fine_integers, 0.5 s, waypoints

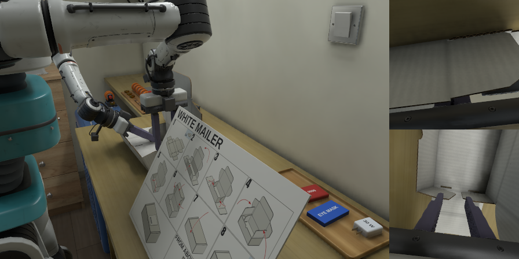R 430 -1 90, 0 0 -100, 100 -5 0, 46. L 476 224 21, 81 -4 -58, 5 100 0, 2. Base. Camera 63 -790 494, 47 80 -38, 86 -52 -3
43025,-85,9019,-22745,-21670,-55,4559,47580,22362,2083,582,21921,-318,181,0,0,0

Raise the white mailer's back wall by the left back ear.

44753,210,7075,-22840,-21561,-49,4161,47208,22399,697,700,22575,-347,2573,-2,7,4
